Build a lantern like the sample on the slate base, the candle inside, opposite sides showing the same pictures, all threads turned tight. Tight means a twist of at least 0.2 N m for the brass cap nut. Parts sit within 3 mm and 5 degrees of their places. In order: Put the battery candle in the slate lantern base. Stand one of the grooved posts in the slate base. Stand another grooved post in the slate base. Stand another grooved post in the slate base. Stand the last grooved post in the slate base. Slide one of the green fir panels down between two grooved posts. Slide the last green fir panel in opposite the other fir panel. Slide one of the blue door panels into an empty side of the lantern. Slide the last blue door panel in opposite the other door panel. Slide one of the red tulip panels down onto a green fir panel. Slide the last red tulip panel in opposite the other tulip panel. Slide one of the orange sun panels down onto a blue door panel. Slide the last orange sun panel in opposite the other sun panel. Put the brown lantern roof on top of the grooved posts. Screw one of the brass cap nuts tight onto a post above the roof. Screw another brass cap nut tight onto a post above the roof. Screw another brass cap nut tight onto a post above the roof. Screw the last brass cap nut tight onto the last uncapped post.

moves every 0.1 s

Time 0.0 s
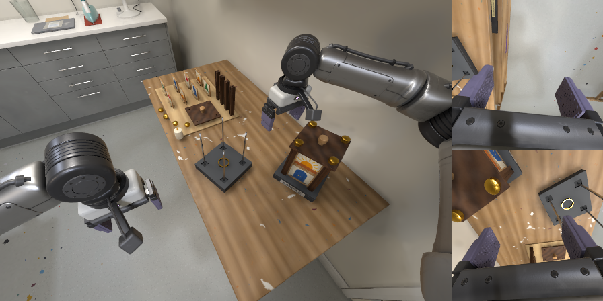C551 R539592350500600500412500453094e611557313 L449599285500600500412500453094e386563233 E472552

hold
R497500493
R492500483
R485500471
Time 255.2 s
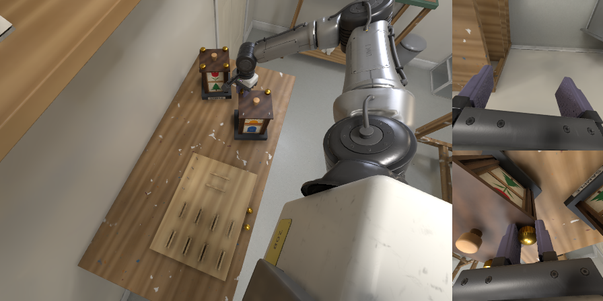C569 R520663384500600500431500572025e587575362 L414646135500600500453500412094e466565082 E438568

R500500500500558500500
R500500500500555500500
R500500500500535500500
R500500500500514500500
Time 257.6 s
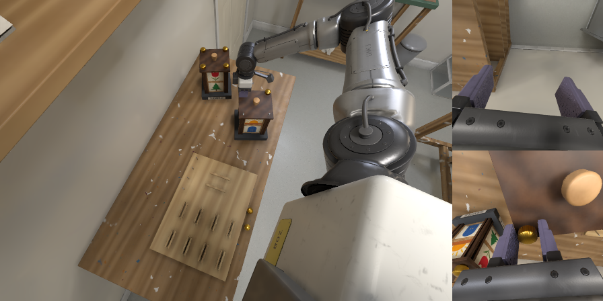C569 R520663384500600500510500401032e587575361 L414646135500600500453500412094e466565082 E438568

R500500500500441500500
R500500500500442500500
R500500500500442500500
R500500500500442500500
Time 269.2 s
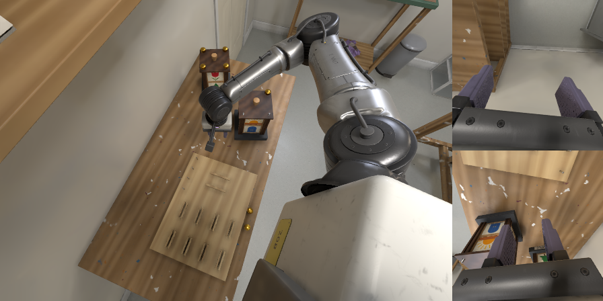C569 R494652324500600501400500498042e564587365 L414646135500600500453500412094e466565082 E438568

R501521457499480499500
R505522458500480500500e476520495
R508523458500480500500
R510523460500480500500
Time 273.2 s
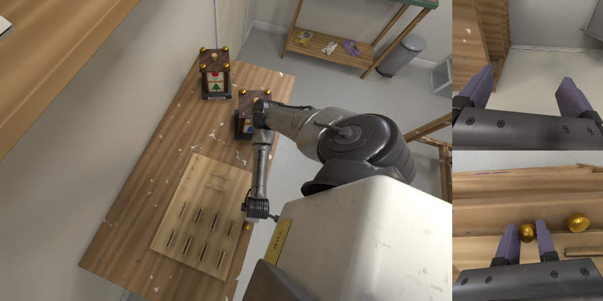C569 R528709260500600500478500402027e538635336 L414646135500600500453500412094e466565082 E438568

R495470511500493500500e493482515
R491471521500487500500e489474522
R486472531500482500500e489465528
R486473537500480500500e495460531
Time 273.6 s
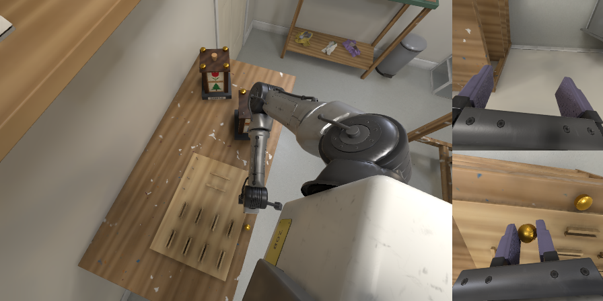C569 R524697270500600500498500400027e535625345 L414646135500600500453500412094e466565082 E438568

R486473541500480500500e509459531
R487474542500480500500e516458529
R490475543500479500500e523458527
R492476543500479500500e528459524
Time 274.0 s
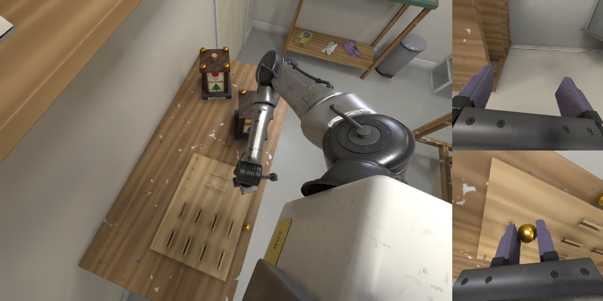C569 R519686288500600500527500404027e540607357 L414646135500600500453500412094e466565082 E438568

R495476544500479500500e536461520
R498476544500480500500e540462516
R501476545501479500500
R503476545501479500500e545465508
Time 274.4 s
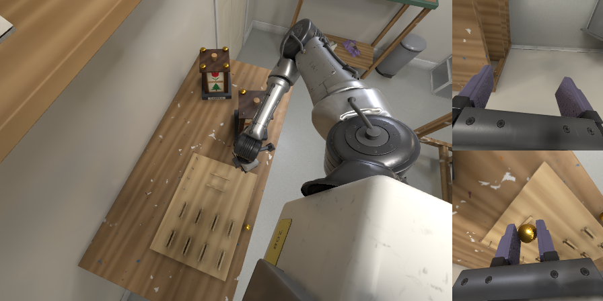C569 R519676306500600500554500416027e556591364 L414646135500600500453500412094e466565082 E438568

R507477545500479500500e551467503
R511478544500479500500e553470498
R514478543500479500500
R516478543501479500500
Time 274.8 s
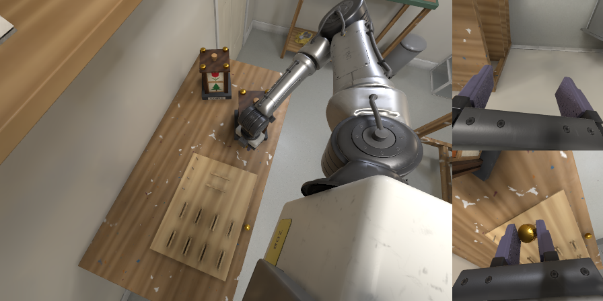C569 R523667324500600499576500435027e578578364 L414646135500600500453500412094e466565082 E438568

R520479542501479500500
R523481541500479500500
R526482539500479500500
R528482538500479500500
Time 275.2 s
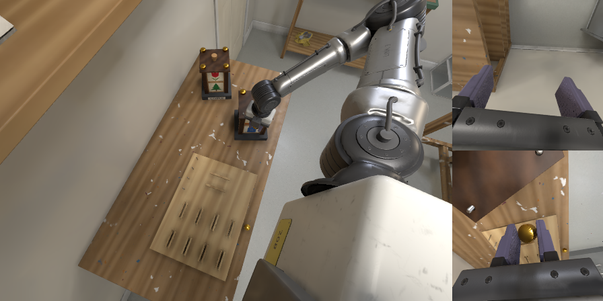C569 R533659341500600500592500460027e599570356 L414646135500600500453500412094e466565082 E438568

R531484537501479499500e543491473
R532486535501479500500e538493474
R528492528500483500500e529495479
R522497521500487500500
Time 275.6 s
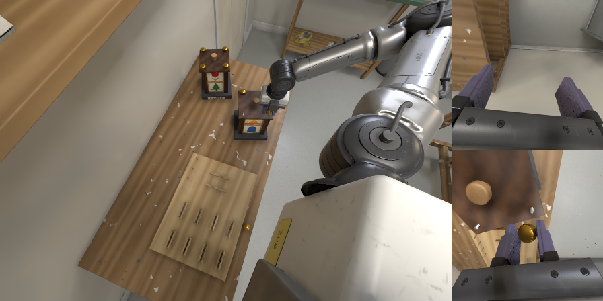C569 R544654353500600500599500483027e615567346 L414646135500600500453500412094e466565082 E438568

R511500511500492500500
hold
R500500500
R500500500
R500501500
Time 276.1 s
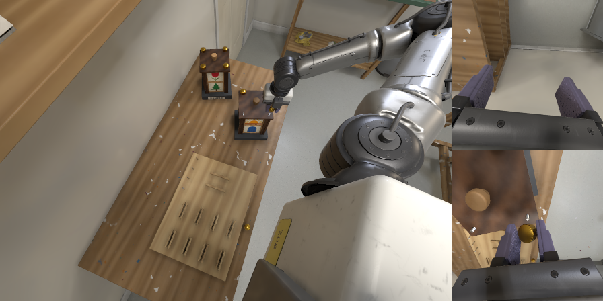C569 R547654356500600500600500490027e617566344 L414646135500600500453500412094e466565082 E438568

R500507500
R500513499
R500513499
R500509500
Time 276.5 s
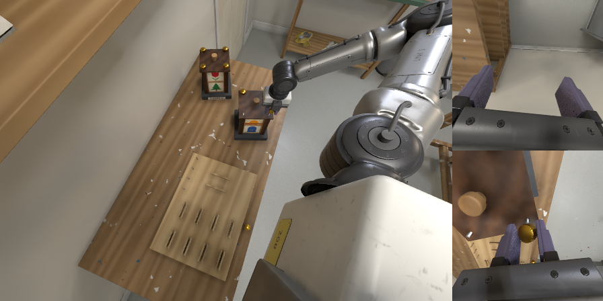C569 R547657356500600500600500490027e615567346 L414646135500600500453500412094e466565082 E438568

R500506500
R500506500
R500506500
R499507501
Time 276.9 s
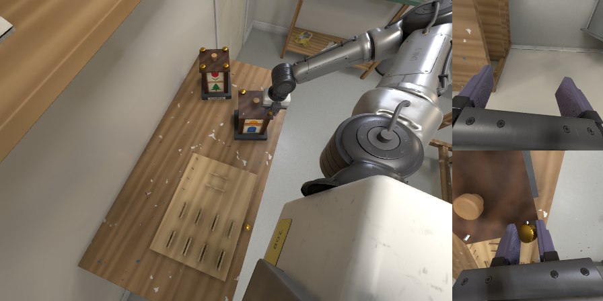C569 R547660355500600500600500490027e614567346 L414646135500600500453500412094e466565082 E438568

hold
R499507500
hold
hold
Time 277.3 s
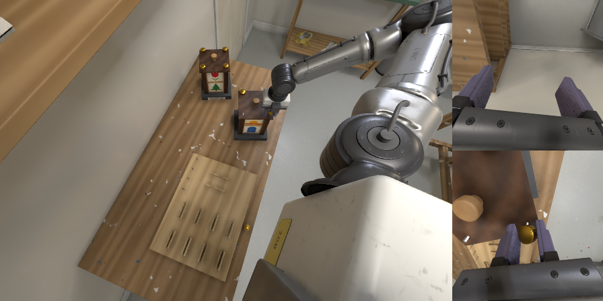C569 R547660356500600500599500490027e613567347 L414646135500600500453500412094e466565082 E438568

R499499500
R499492500
R500485500
R501484500
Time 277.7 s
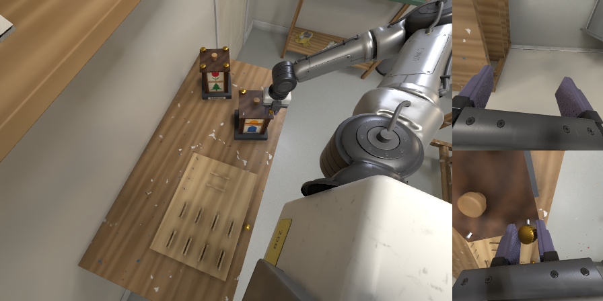C569 R547658356500600500600500490027e615566345 L414646135500600500453500412094e466565082 E438568

R500490500
R499496500
hold
hold
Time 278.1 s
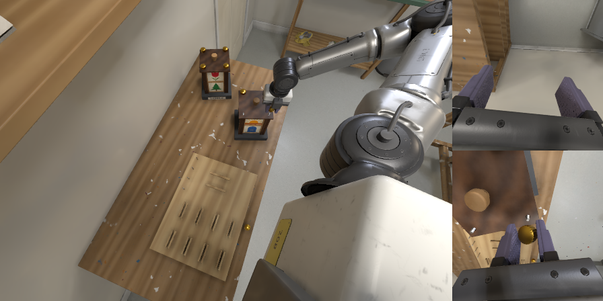C569 R547654356500600500600500490027e616566345 L414646135500600500453500412094e466565082 E438568

R500508500
R501515499
R500515499e495504506
R500509500e497504503
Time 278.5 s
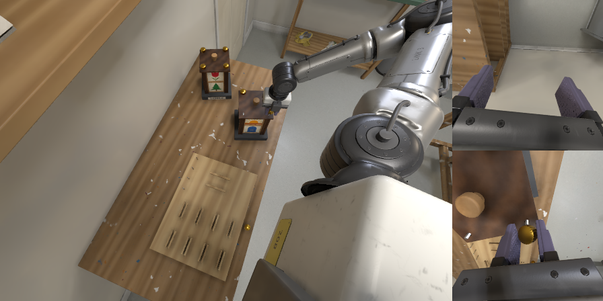C569 R548659355500600500600500490027e614566346 L414646135500600500453500412094e466565082 E438568

R500506501e497503502
R501506500
R500507500
R500509500
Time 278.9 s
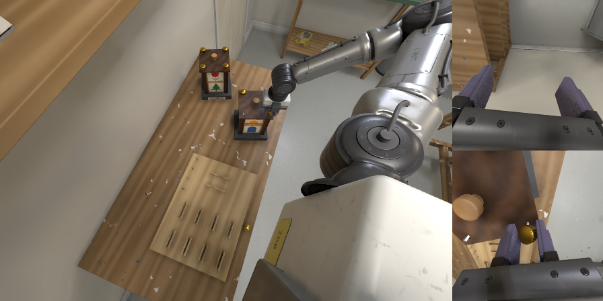C569 R547660355500600500600500490027e614567347 L414646135500600500453500412094e466565082 E438568

hold
R500508499
hold
hold
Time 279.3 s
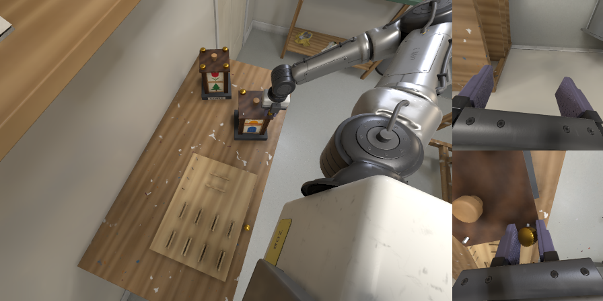C569 R547661355500600500600500490027e613567347 L414646135500600500453500412094e466565082 E438568

R500499499
R500492499
R500486500
R501484501
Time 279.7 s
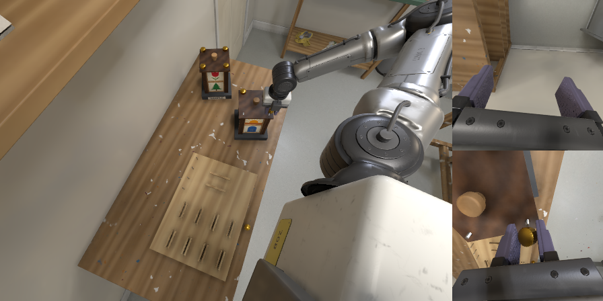C569 R547657356500600500600500490026e615566346 L414646135500600500453500412094e466565082 E438568

R500490500
hold
R500499500
hold
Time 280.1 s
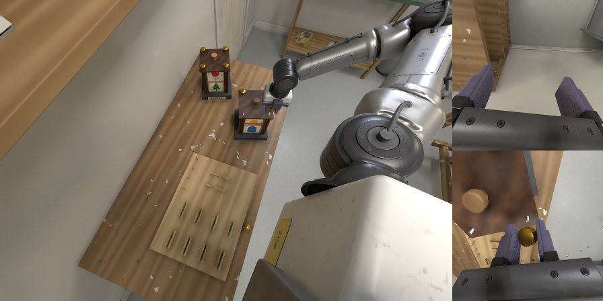C569 R547655355500600500600500490026e616565345 L414646135500600500453500412094e466565082 E438568

R500500500501500500500
R500500501505500499500
R500500501511500499500
R500501501515500498500e500504501
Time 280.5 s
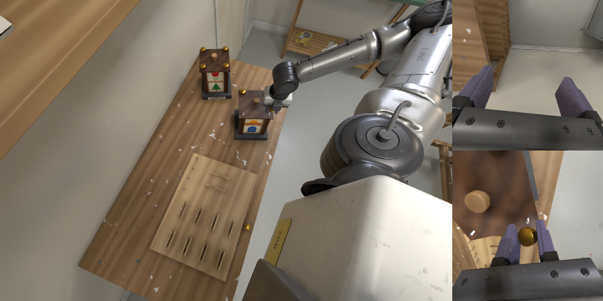C569 R548655356501599510600500490026e616565345 L414646135500600500453500412094e466565082 E438568

R500501502517500498500
R500500503518500498500
R500499502518500498500
R499499501516500499500
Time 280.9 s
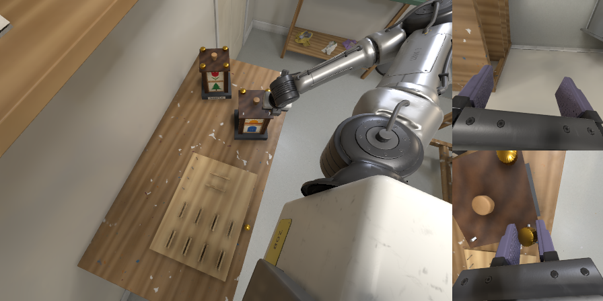C569 R547657356504595532599499490026e613568346 L413647135500600500453500412094e465567082 E438568

R499499501513500499500
R500499501508500499500
hold
hold
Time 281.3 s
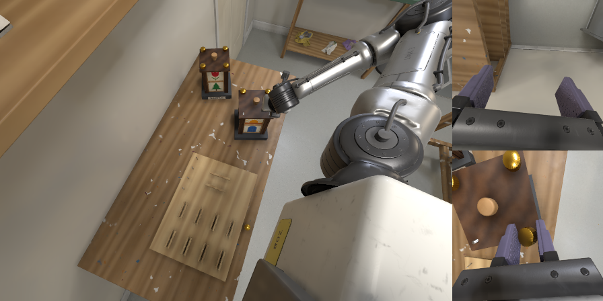C569 R546656357505590544599500490026e611569348 L413647135500600500453500412094e465567082 E438568

hold
hold
R501507500
R501512500
R500512500
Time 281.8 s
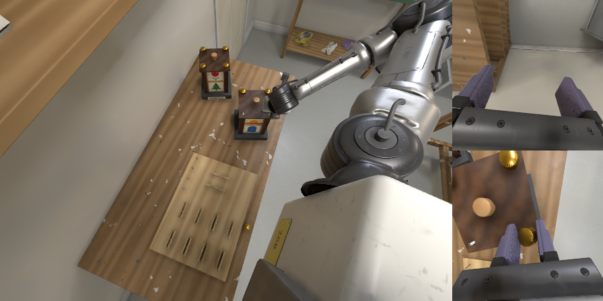C569 R547659357505590543599500490026e609569349 L413647135500600500453500412094e465567082 E438568

R499509500
R500507500
R500506500e493499505
R500507500
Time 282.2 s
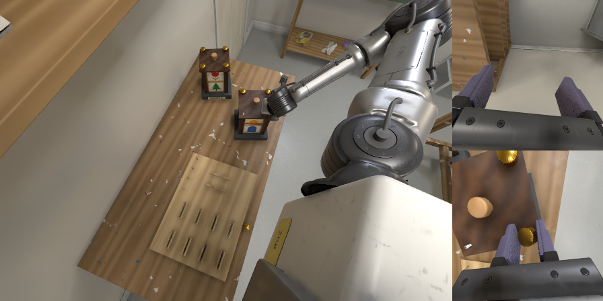C569 R546661357505590544599500490026e607570351 L413647135500600500453500412094e465567082 E438568

R500509500
hold
R502505499
hold
hold
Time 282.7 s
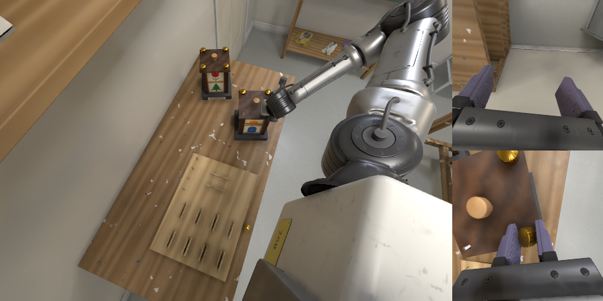C569 R547661357504590544600500490025e607568352 L414646135500600500453500412094e466565082 E438568

R502498499
R502491499
R501484500
R500483501
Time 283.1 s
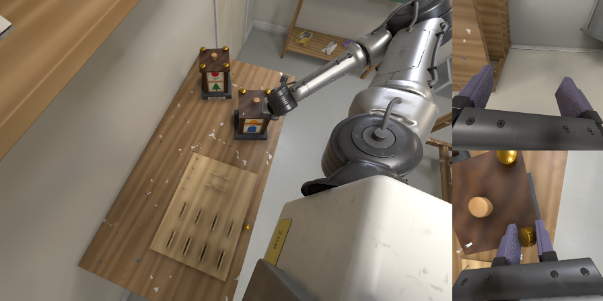C569 R548659357505590543599499490025e609567350 L414646135500600500453500412094e466565082 E438568

R500490500
R500496500
hold
hold
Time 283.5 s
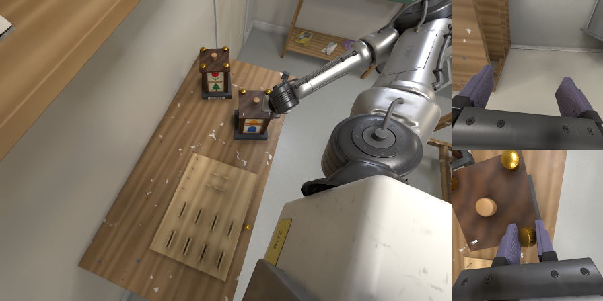C569 R548655357505590543599500490025e611566349 L414646135500600500453500412094e466565082 E438568

R500507500
R500514500
R500514500
R500509500
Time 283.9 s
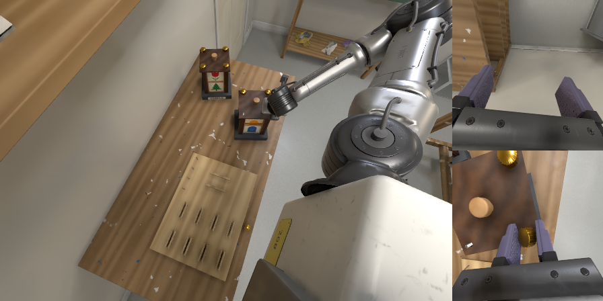C569 R548659357505590543599500490025e608567351 L414646135500600500453500412094e466565082 E438568

R500507499
R500506500
R500506500
R500505500
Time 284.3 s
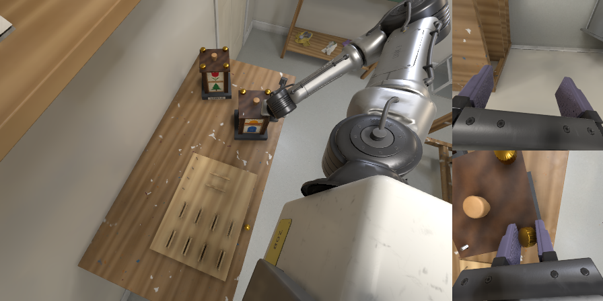C569 R548662357505590543599500490025e607568352 L414646135500600500453500412094e466565082 E438568

R500506500
hold
hold
R500493500
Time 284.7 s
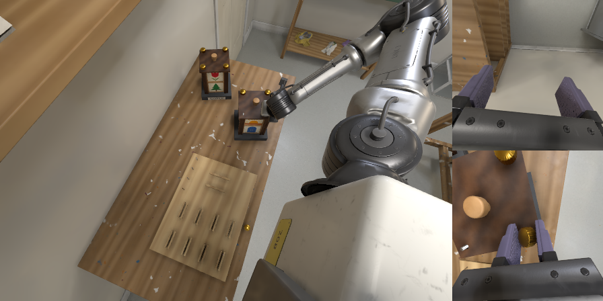C569 R547662357505590544599500490025e606568352 L414646135500600500453500412094e466565082 E438568

R499482499
R495479493499503500500
R488486485498507501500
R478499471497511501500
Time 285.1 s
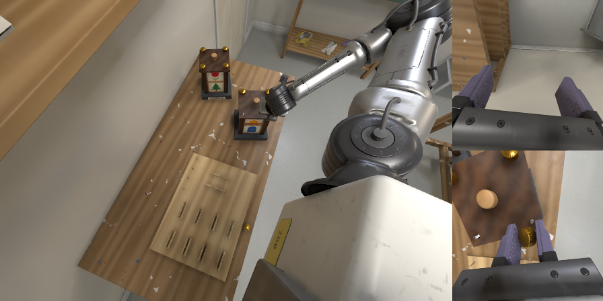C569 R544655352507591541599500483025e608567351 L414646135500600500453500412094e466565082 E438568

R471510461496514501500
R467518455496516501500
R466521455496516501500e424526527
R467523455495517501500e424526520
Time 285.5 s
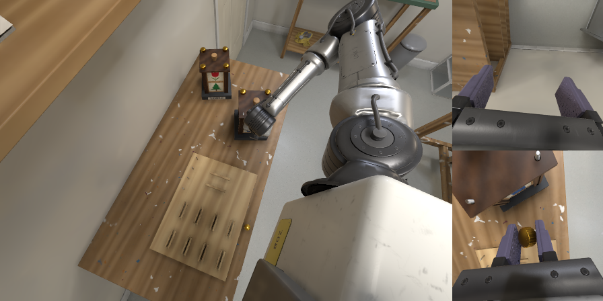C569 R533661336513593535594500465025e583577363 L414646135500600500453500412094e466565082 E438568

R467523456495517502500e427527511
R468524455495517502500e432532502
R468524454496517503500e437533496
R468525455496517503500
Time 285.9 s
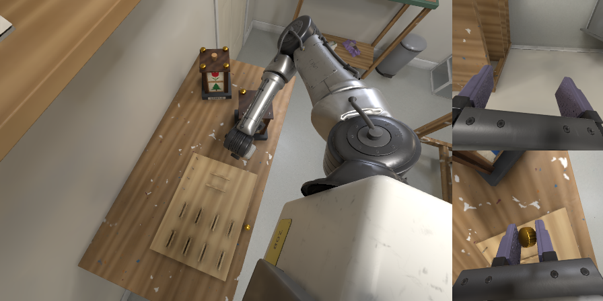C569 R517672316518595524581500441025e554589365 L414646135500600500453500412094e466565082 E438568

R467525456496517503500
R466524456496517503500
R467524456497516504500
R467524456497516504500e461532475
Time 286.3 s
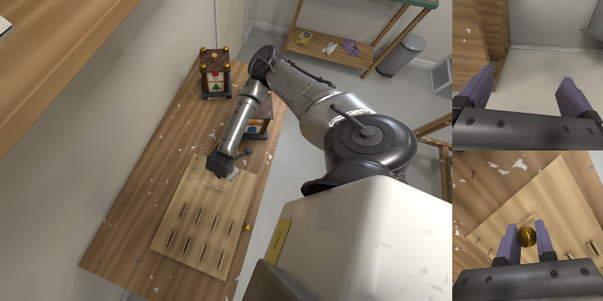C569 R504683297518597515564500423025e534604357 L414646135500600500453500412094e466565082 E438568

R467524455497516504500e464531472
R466523456497517504500e468530470
R466523455497517504500
R466522456498517505500
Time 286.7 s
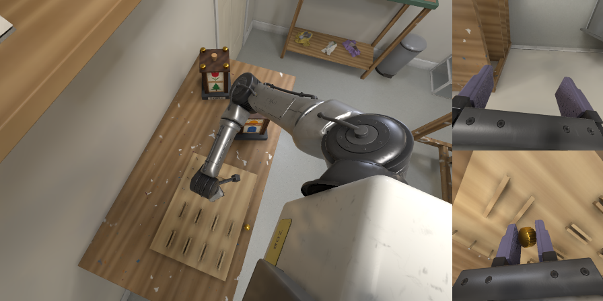C569 R489693279516598507544500410025e520617345 L414646135500600500453500412094e466565082 E438568

R466522455498516505500
R466521455498516505500
R466519457499516505500e478523461
R471515464499514504500e481517466
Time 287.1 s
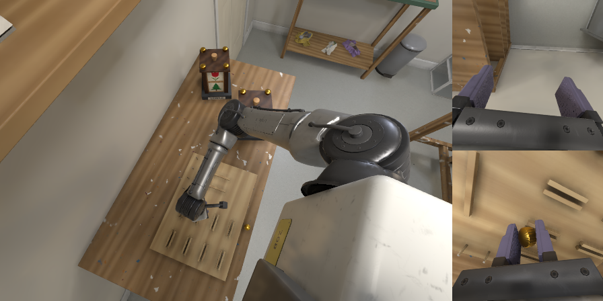C569 R477700263512599503524500403025e510629329 L414646135500600500453500412094e466565082 E438568

R478511472499510503500
R488506485499505502500
R496502495500502501500
hold
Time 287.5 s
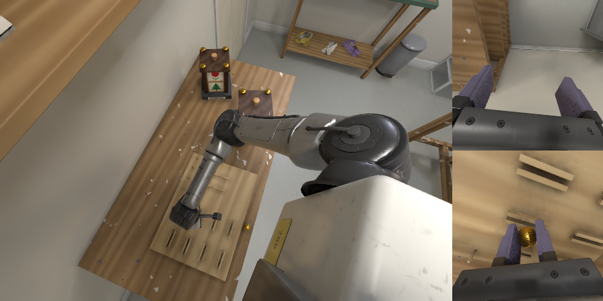C569 R471703255509600501515500401025e507632321 L414646135500600500453500412094e466565082 E438568

hold
R499507500
R498513501
R499514501
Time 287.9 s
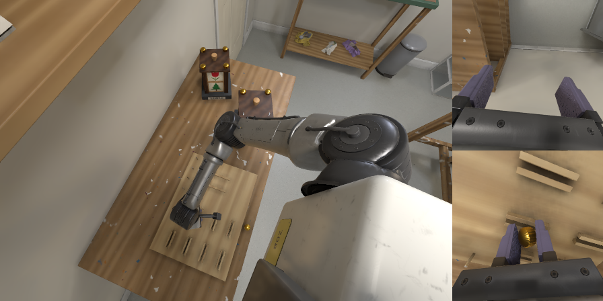C569 R470706255509600501514500401025e507633320 L414646135500600500453500412094e466565082 E438568

R499510500
R499507500
R500504500
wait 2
R500502500500500500515
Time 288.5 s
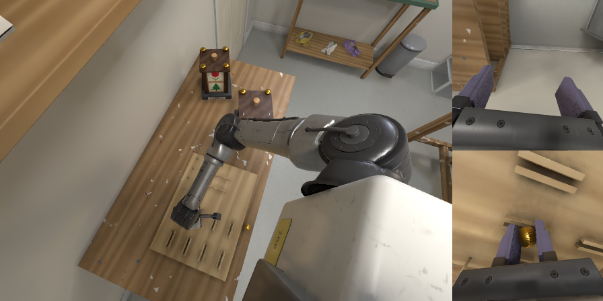C569 R470709255509600501515500401025e508634319 L414646135500600500453500412094e466565082 E438568

hold
hold
R501502500
hold
